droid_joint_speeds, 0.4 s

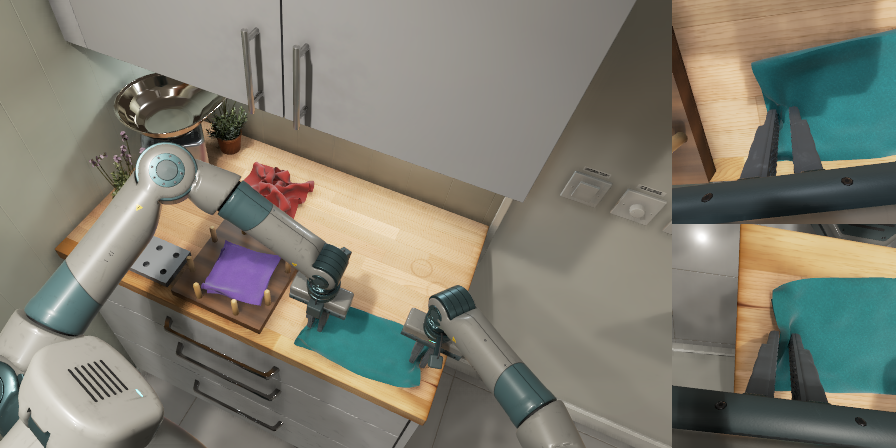R joints 108 62 -111 115 -83 80 -129, 530 -356 13, 0 5 -100, 1 100 5, 14. L joints 114 -4 -116 97 -66 65 91, 506 -107 14, 0 5 -100, 4 -100 -5, 14. Torso joints 652. Base. Camera 17 -306 1092, 57 20 -79, 41 -91 6

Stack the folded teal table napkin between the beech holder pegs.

[-0.01, 0.00, 0.01, 0.00, 0.01, -0.02, 0.00, 0.97, -0.01, -0.03, 0.00, -0.05, 0.02, 0.03, -0.01, 0.97, 0.000, 0.000, 0.000, 0.000]
